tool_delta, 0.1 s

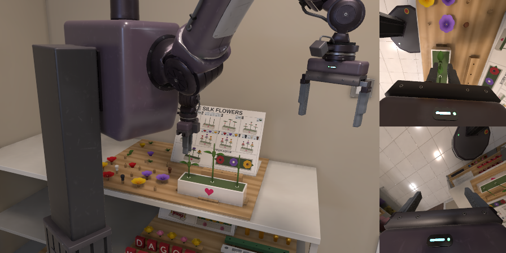R 313 165 659, 0 100 0, -70 0 71, 110. L 3 438 1127, 0 100 0, 39 0 92, 23. Base. Camera 622, 1 29 96, 100 -3 0

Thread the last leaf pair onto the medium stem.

R500500500500500500500 L529516489500500509504 B500500500
